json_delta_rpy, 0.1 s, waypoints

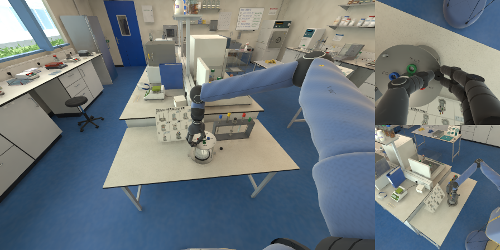R 706 -137 1002, 0 0 -100, -27 96 0, 12, tips 0 -18 176, 15 15 177, -15 16 177. Base. Camera 143 -17 1646, 76 -9 -65, -12 -99 0

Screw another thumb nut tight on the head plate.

{"arm": {"position": {"x": -1.2, "y": 2.0, "z": 0.2}, "rotation": {"roll": 0.1, "pitch": 0.1, "yaw": -14.7}, "grip": 0.00, "thumb": {"thumb_x": 0.0, "thumb_y": 13.0, "thumb_z": -5.2}, "index": {"index_x": 0.0, "index_y": -7.8, "index_z": -2.9}, "middle": {"middle_x": 0.0, "middle_y": -8.4, "middle_z": -3.0}}}
